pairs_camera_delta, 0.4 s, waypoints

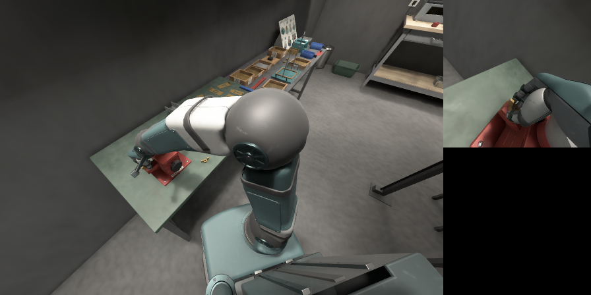R -316 76 618, 0 61 79, -88 -39 29, 14, tips 15 30 124, 21 59 126, 4 59 126. Base. Camera 648, 0 -61 -79

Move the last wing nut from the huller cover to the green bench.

position x=+1 y=+0 z=+0 rotation rx=-0.1 ry=+0.1 rz=-0.2 grip=-14 thumb thumb_x=+0 thumb_y=+8 thumb_z=-2 index index_x=+0 index_y=-7 index_z=-2 middle middle_x=+0 middle_y=-5 middle_z=-2 | base forward=+0 left=+0 turn_left=+0.0
